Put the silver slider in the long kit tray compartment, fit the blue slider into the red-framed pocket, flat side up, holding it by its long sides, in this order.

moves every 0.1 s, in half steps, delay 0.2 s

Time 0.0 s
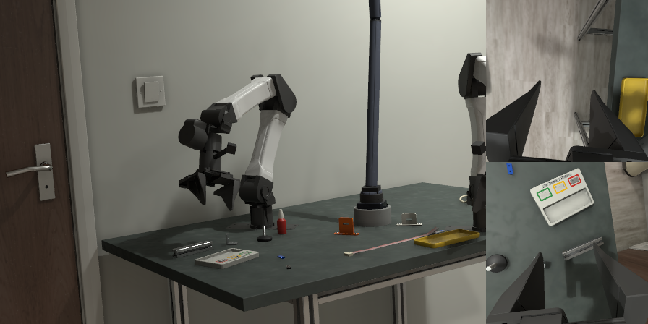C507 R482590737493587451421465449075 L628593674465592482466505594075

hold
R495500492503490510500
R488500476505474526500
R481502461512456543500
R475500441515438557500
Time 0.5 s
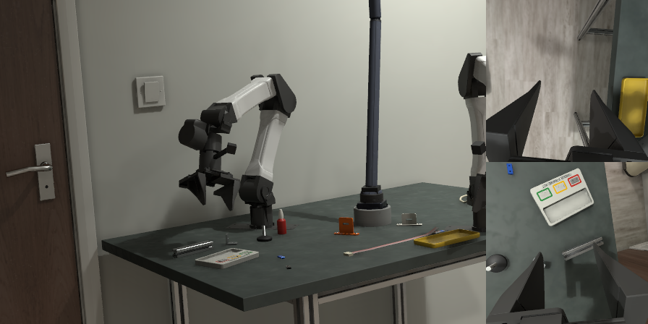C507 R482590736493587451422465449075 L628593674465592482466505594075

R470492427515426568500
R470490420517418575495
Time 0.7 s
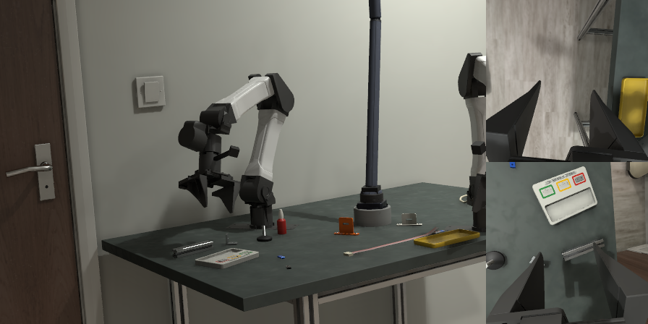C507 R483592735493589454428464441075 L628593674465592482466505594075

R471492418518414575500
R473496419520412576489
